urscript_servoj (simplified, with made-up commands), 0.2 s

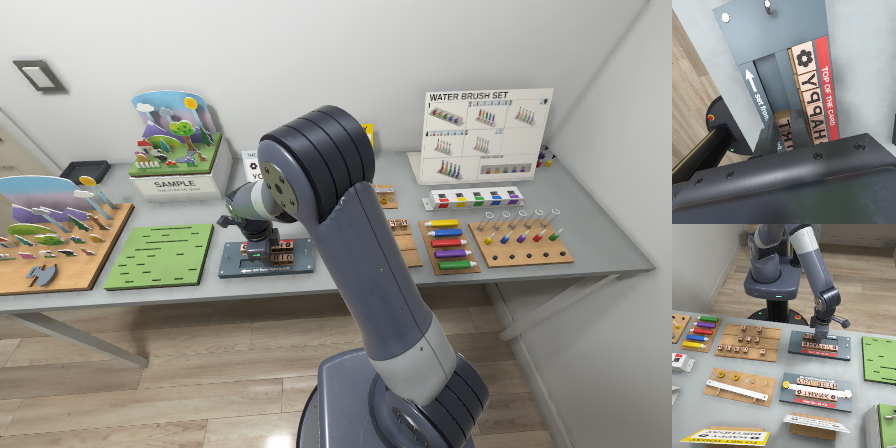R joints -40 45 85 0 50 130, 422 305 39, 0 0 -100, 100 0 0, 19. Torso joints 486. Base. Camera 16 149 685, 62 -5 -78, -7 -100 0
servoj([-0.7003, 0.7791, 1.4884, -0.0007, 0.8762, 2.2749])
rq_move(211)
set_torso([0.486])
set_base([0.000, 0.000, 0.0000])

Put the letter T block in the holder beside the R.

servoj([-0.6990, 0.7810, 1.4907, -0.0015, 0.8711, 2.2738])
rq_move(255)
set_base([0.000, 0.000, -0.0001])
